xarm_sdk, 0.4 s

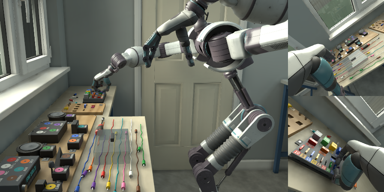R 741 -336 42, 5 -13 -99, 100 -3 5, 4, tips 22 40 134, 28 72 135, 9 56 79. L 361 582 370, 0 0 -100, -100 0 0, 119, tips 22 14 152, 30 -130 154, 6 -130 154. Base. Camera 445 1503 487, 0 -97 -25, -100 0 0
right.set_servo_cartesian([741.4, -336.2, 42.2, 177.0, 7.5, 87.9])
right.set_gripper_position(26)
right.move_thumb(22.5, 40.1, 134.1)
right.move_index(28.2, 71.9, 134.7)
right.move_middle(9.0, 56.4, 79.0)
left.set_servo_cartesian([361.3, 581.6, 369.8, 179.9, -0.2, -90.2])
left.set_gripper_position(850)
left.move_thumb(21.5, 13.6, 151.9)
left.move_index(29.9, -129.7, 153.6)
left.move_middle(5.8, -130.2, 154.5)
base.move(0.0, 0.0, 0.0)

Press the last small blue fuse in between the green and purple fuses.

right.set_servo_cartesian([741.5, -335.2, 36.1, 177.1, 7.5, 88.0])
right.set_gripper_position(0)
right.move_thumb(25.2, 56.1, 126.0)
right.move_index(29.2, 59.9, 128.7)
right.move_middle(9.0, 55.9, 79.3)
left.set_servo_cartesian([361.9, 581.9, 369.3, 179.9, -0.2, -90.2])
base.move(-0.1, -0.1, 0.0)
